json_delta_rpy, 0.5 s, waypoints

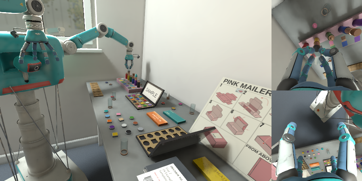R 288 26 307, 0 0 -100, 0 100 0, 126, tips 0 -73 123, 72 0 123, 0 72 123, -72 0 123. L 127 825 159, 0 1 -100, 99 -16 0, 20, tips 0 16 123, 16 0 123, 0 -18 123, -18 0 123. Base. Camera 1032 -212 402, -58 74 -33, 78 63 4

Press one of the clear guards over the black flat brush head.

{"right": {"position": {"x": 0.2, "y": 0.1, "z": 0.0}}, "left": {"position": {"x": 0.2, "y": 0.5, "z": -20.3}, "grip": 0.04, "thumb": {"thumb_x": 0.0, "thumb_y": -19.0, "thumb_z": -11.0}, "index": {"index_x": -25.7, "index_y": 0.0, "index_z": -16.7}, "middle": {"middle_x": -1.5, "middle_y": 27.0, "middle_z": -16.0}, "ring": {"ring_x": 27.2, "ring_y": 0.0, "ring_z": -16.4}}, "base": {"forward": 0.1, "left": 0.0, "turn_left": 0.0}}
